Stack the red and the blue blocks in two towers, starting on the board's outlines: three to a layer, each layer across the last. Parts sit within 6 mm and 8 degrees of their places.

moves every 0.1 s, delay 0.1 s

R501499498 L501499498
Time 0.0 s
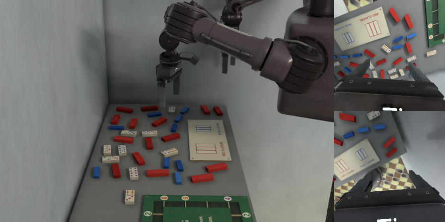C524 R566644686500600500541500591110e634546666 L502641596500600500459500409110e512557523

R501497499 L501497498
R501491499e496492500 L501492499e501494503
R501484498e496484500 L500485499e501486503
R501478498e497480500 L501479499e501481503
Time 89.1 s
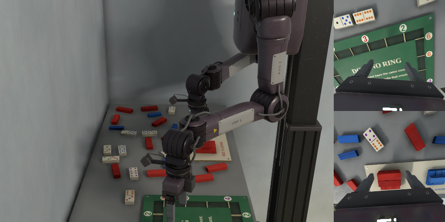C524 R525686610500600499501501600090e592620672 L506682491500600500536500593090e576623546

R444499511500495500500
R438503511500494500500
R439506511500495501500
R445509511500495501500
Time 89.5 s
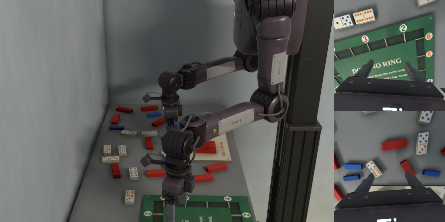C524 R499687615501600500493501600090e581623659 L506682491500600500536500593090e576624546

R459509509500496501500
R473507505500498501500
R487503503
R497500502
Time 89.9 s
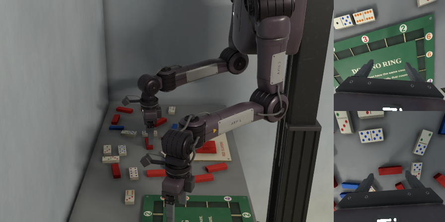C524 R482691618500600500488500599090e565623653 L506682491500600500536500593090e576623546

hold
hold
R501500501500499500500
hold
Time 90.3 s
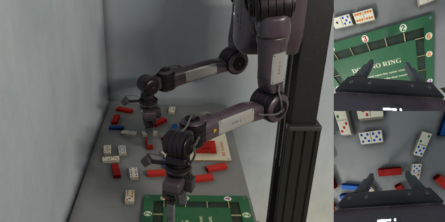C524 R482691618500600500488500599090e565623653 L506682491500600500536500593090e576623546

R500499501500500500500
R501500501
R501503501
R502507501500499500500
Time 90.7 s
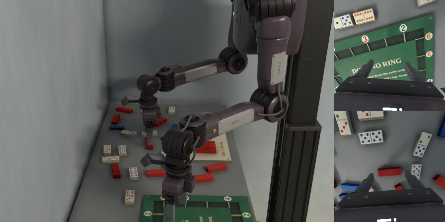C524 R482691618500600500488500599090e565623653 L506682491500600500536500593090e576623546

R501509501
R501511501
R501511501
R501508501500500500483
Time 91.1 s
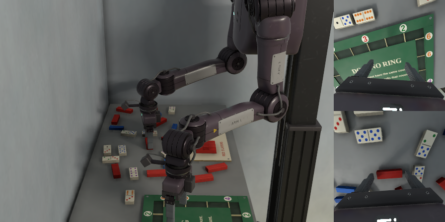C524 R482696618500600500487500599090e564623653 L506682491500600500536500593090e576623546

R501504501
R501502500500500501460
R501500500500500501460
R501499501500500500460
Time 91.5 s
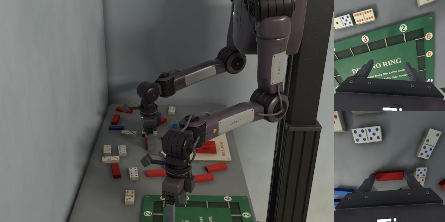C524 R482698618500600500487500599074e564623654 L506682491500600500536500593090e576623546

R501499501500500500490
R501499500500500500490
R501495501500500500490
R502490501
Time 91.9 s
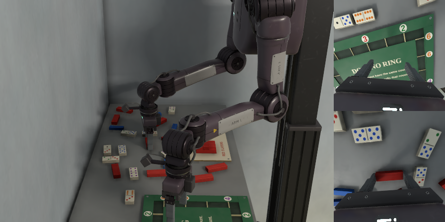C524 R483697618500600500487500599074e564623654 L506682491500600500536500593090e576623546

R506482500
R514476499500501500500
R528478497500502500500
R541484495500503500500
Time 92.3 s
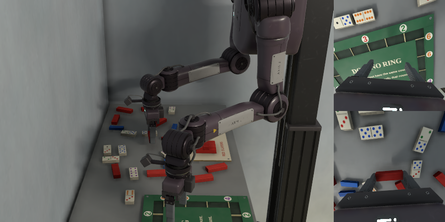C524 R487689617499600500488500599074e568623654 L506682491500600500536500593090e576623546

R551490494500504500500
R556495493500504499500
R558498493500504499500
R558500492500505500500
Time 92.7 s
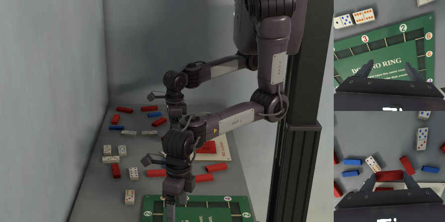C524 R510685614500600500494500600074e584623662 L506682491500600500536500593090e576623546

R557502492499505500500
R556503493499504500500
R549502494500503500500
R539501495500503499500
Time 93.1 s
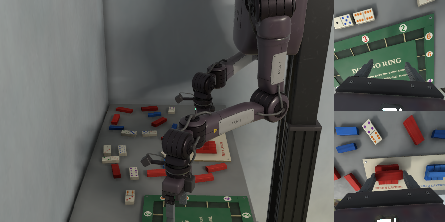C524 R535686610499600500501500600074e593618676 L506682491500600500536500593090e576623546

R524501496
R512500498500501500500
R504499500
hold
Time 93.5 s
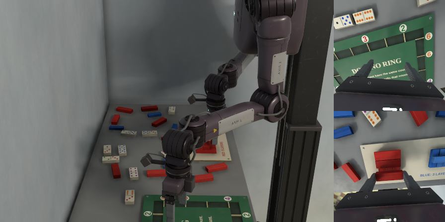C524 R544686608500600500503500600074e592616684 L506682491500600500536500593090e576623546

R501500500
hold
R501500501
R501503501
R501506500
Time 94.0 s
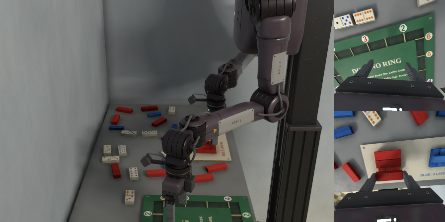C524 R544686608500600500503500600074e592616683 L506682491500600500536500593090e576623546

R501509500
R500510501
R499509501
R499507500
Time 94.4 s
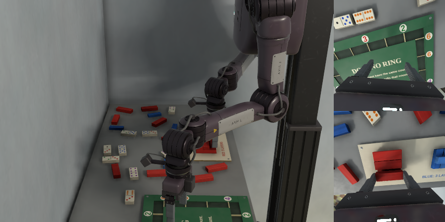C524 R544691608500600500503500600074e592616682 L506682491500600500536500593090e576623546

R499504500
R500502501500500500516
hold
hold
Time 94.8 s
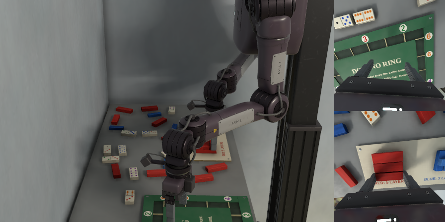C524 R543692608500600500503500600074e592617681 L506682491500600500536500593090e576623546

hold
hold
hold
hold
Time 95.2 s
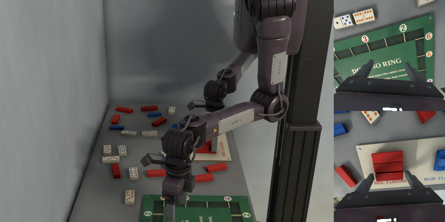C524 R543692608500600500503500600090e592617681 L506682491500600500536500593090e576623546

R500496501
R500492500
R497487498
R490484494500500500477
